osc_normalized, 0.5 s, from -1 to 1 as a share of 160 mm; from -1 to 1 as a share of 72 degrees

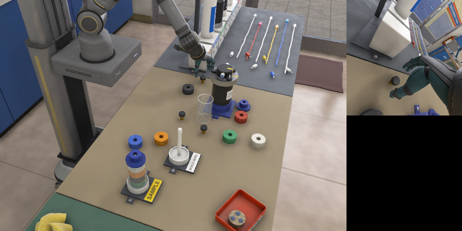R 485 140 59, 0 0 -100, 45 89 0, 66, tips 13 0 105, 18 78 106, 3 79 106. Base. Camera 783 -994 830, -27 70 -66, 93 37 1

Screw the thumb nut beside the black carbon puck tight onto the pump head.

[-0.001, 0.005, -0.018, 0.000, 0.000, 0.000, -0.65, 0.000, 0.000, 0.000, 0.000, 0.000, 0.000, 0.000, 0.000, 0.000, 0.000, 0.000, 0.000]
